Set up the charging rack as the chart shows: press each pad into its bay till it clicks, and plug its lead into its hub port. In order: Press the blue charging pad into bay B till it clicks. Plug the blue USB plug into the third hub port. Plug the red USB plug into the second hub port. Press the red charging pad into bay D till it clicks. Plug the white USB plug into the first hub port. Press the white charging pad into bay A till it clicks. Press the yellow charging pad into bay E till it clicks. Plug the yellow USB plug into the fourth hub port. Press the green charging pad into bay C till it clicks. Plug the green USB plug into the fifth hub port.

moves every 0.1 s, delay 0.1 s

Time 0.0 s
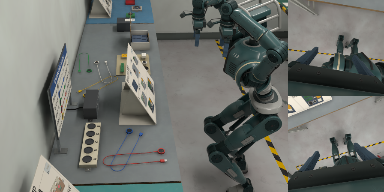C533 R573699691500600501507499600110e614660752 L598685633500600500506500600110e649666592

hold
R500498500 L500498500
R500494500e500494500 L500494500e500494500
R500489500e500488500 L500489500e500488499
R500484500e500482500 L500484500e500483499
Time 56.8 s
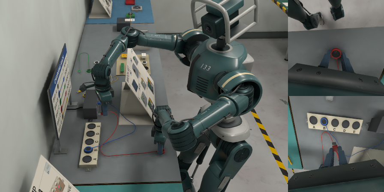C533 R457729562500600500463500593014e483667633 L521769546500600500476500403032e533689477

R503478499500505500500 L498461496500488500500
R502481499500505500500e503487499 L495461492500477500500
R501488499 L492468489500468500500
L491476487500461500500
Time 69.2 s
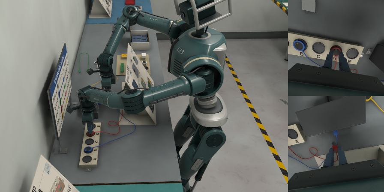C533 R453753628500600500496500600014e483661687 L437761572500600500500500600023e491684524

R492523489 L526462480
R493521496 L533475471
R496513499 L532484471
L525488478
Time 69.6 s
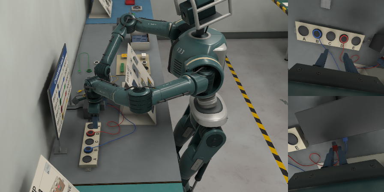C533 R450763622500600500496500600014e480669680 L448746563499600500500500600048e499675510

L513493488
L504498496
hold
hold
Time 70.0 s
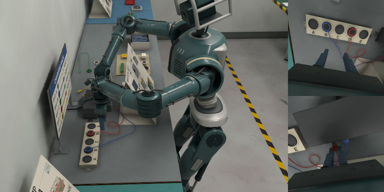C533 R449763622500600500496500600014e480670680 L454742557500600500500500600048e505674503

hold
R497500501500501499500
R494500501
R494500501
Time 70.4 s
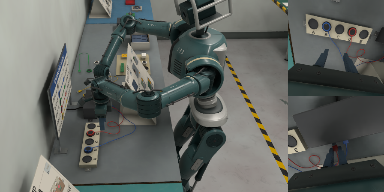C533 R448763622501600500497500600014e480670680 L454742557500600500500500600048e505674503

R495500500
R497500501
R498500501
R498501500
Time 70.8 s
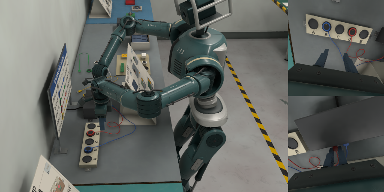C533 R447763622501600500496500600014e480671679 L454742557500600500500500600048e505674503

R498501499500500500500
R497501500
R496501500
hold
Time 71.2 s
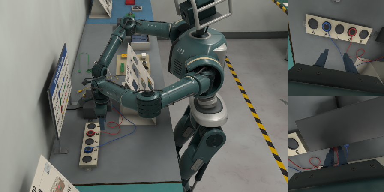C533 R446763622501600500496500600014e480671679 L455742557500600500500500600048e505674503

R497501501
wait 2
R493500500
R490500500
R488500500
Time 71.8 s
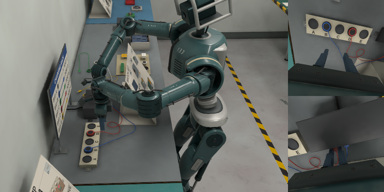C533 R446763622502600500496500600014e480672679 L455742557500600500500500600048e505674503

R487500500
hold
R492500500e500496497
R493500500
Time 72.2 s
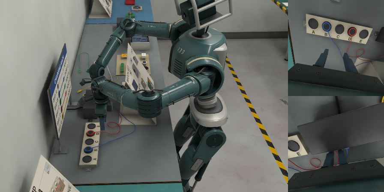C533 R444763622503600500496500600014e479673678 L455742557500600500500500600048e505674503

hold
hold
hold
R497500500
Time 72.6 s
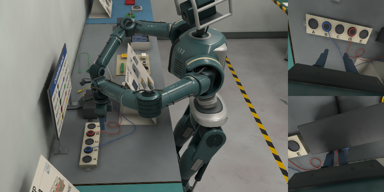C533 R444763622503600500496500600014e479672677 L455742557500600500500500600048e505674503

R502500500
hold
hold
R502500500
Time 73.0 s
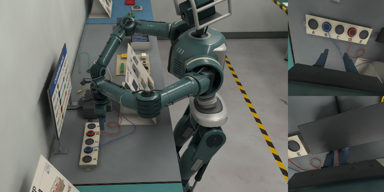C533 R444763622501600500496500600014e480671678 L454742557500600500500500600048e505674503

hold
hold
R503500500500500500510
hold
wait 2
